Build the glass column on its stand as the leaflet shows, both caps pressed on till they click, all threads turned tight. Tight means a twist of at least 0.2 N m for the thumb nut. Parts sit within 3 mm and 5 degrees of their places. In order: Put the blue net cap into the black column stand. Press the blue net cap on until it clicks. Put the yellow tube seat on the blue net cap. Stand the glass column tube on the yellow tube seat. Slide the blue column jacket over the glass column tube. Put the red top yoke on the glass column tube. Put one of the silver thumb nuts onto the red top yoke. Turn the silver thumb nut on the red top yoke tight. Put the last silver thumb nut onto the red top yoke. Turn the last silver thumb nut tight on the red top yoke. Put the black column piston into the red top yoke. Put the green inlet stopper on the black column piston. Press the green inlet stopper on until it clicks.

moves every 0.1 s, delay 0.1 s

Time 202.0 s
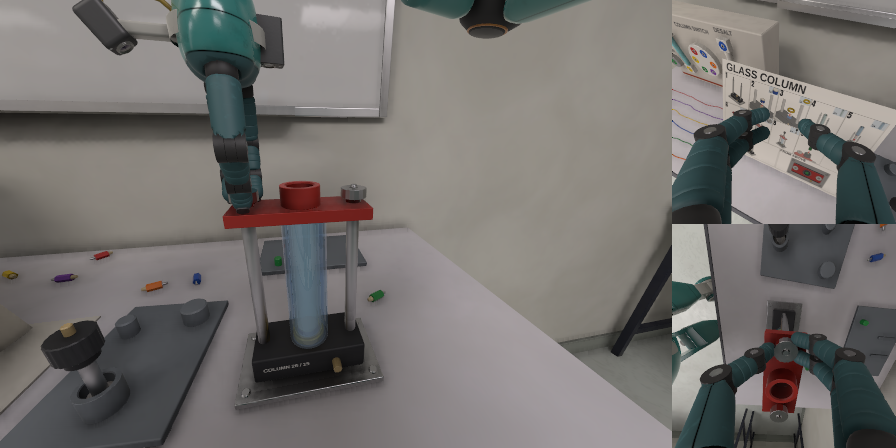C521 R479512303500600500490500599017t500483645i512516646m488517647e547459334 L367488269456553572585500552031t500525645i512476647m488477646e392451152 E458521

R501500501499556500500
R502500501499536500500
R502500501
hold
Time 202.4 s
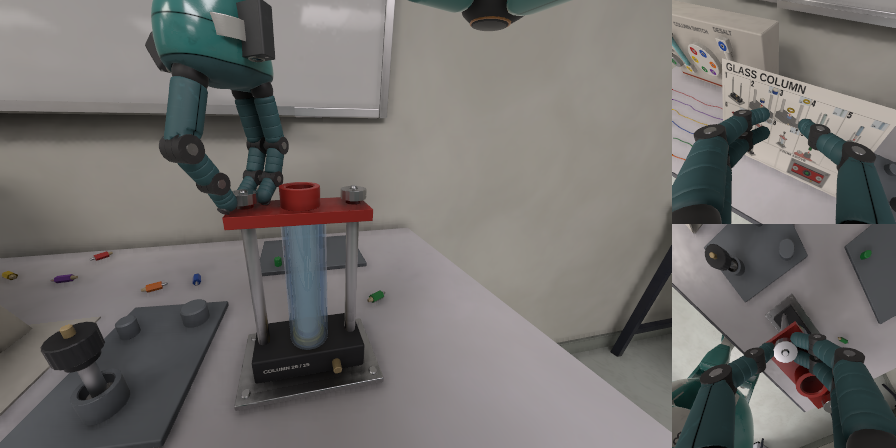C521 R479512304499600500542501591017t500482645i512515646m488517647e548458333 L367488269456553572585500552031t500525645i512476647m488477646e392451152 E458521

hold
hold
R502499500t500508497i500495498m500493498
R502497500500496500500t500501500i500499500m500499500
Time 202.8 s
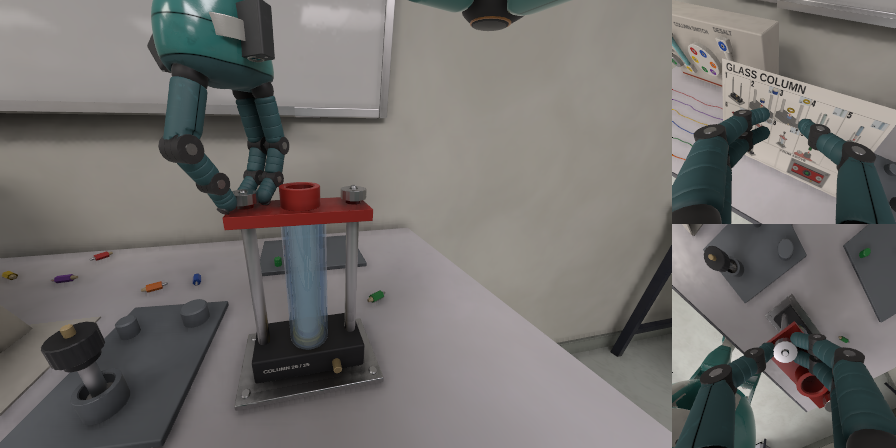C521 R479512304499600500542501591017t500482645i512515646m488517647e547458333 L367488269456553572585500552031t500525645i512476647m488477646e392451152 E458521

R502496500501475500500t500499500i500502500m500502500
R503496500501453499500t500498500i500503500m500503500
R502496500501442499500t500497499i500503499m500505499
R501497500500440499500t500496499i500505499m500505500
